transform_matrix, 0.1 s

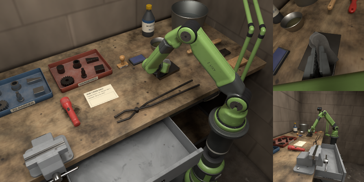R 335 -300 940, -19 -79 -58, -97 24 0, 7. Camera 240 698 1772, 17 -67 -72, -97 -24 0
matrix: -0.141 -0.971 -0.192 0.335 -0.566 0.238 -0.789 -0.300 0.812 -0.003 -0.583 0.940; gripper: 0.007

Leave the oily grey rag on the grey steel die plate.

matrix: -0.142 -0.971 -0.194 0.335 -0.567 0.240 -0.788 -0.300 0.811 -0.002 -0.585 0.940; gripper: 0.047
